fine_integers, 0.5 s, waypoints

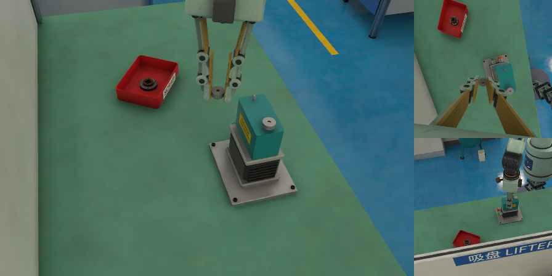R 600 486 238, 1 1 -100, -59 -81 -1, 24. Base. Camera 102 818 732, 58 -36 -73, -50 -87 3
59972,48637,23791,-29727,9754,-49,2387,0,0,0

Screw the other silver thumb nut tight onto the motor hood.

59367,41948,25450,-31421,-339,-9,1827,7,0,2
